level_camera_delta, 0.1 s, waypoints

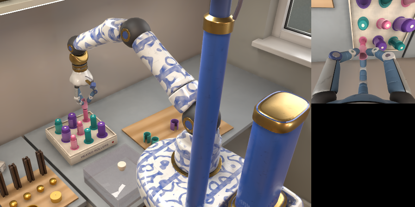R -282 821 1220, 0 100 1, -98 0 -18, 19, tips 0 -18 146, 14 8 145, -16 9 145. Base. Camera 1750, 1 56 83, 100 -2 0

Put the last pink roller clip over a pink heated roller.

R499550500500500500485t500511495i490494495m511489493 B500500500
